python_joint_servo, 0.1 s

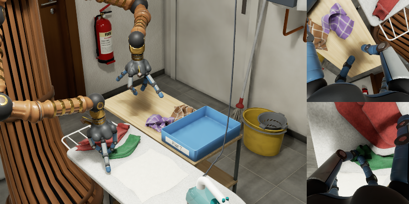R joints 50 62 -118 108 53 -70 31, 536 -126 902, 4 10 -99, 77 63 9, 0, tips 0 -11 180, 130 0 170, 0 9 178, -131 0 170. L joints 66 68 -110 126 60 -89 146, 496 241 1038, 0 0 -100, -15 -99 0, 34, tips 0 27 179, 146 0 157, 0 -27 179, -146 0 158. Torso joints 559. Base. Camera 1538 -1378 2124, -44 74 -52, 87 50 -2
right.servo_j([0.875, 1.082, -2.059, 1.892, 0.928, -1.215, 0.535])
right.gripper.move(0.000)
right.move_thumb(0.000, -0.011, 0.180)
right.move_index(0.130, 0.000, 0.170)
right.move_middle(0.000, 0.009, 0.178)
right.move_ring(-0.131, 0.000, 0.170)
left.servo_j([1.148, 1.179, -1.915, 2.201, 1.052, -1.547, 2.546])
left.gripper.move(0.034)
left.move_thumb(0.000, 0.027, 0.179)
left.move_index(0.146, 0.000, 0.157)
left.move_middle(0.000, -0.027, 0.179)
left.move_ring(-0.146, 0.000, 0.158)
torso.move(0.559)
base.move(0.000, 0.000, 0.000)

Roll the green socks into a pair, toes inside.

right.servo_j([0.803, 1.111, -2.023, 1.853, 1.026, -1.280, 0.526])
right.move_thumb(0.000, 0.016, 0.162)
right.move_index(0.127, 0.000, 0.172)
right.move_middle(0.000, -0.024, 0.153)
right.move_ring(-0.128, 0.000, 0.172)
left.servo_j([1.149, 1.179, -1.915, 2.203, 1.052, -1.547, 2.546])
left.move_ring(-0.146, 0.000, 0.157)
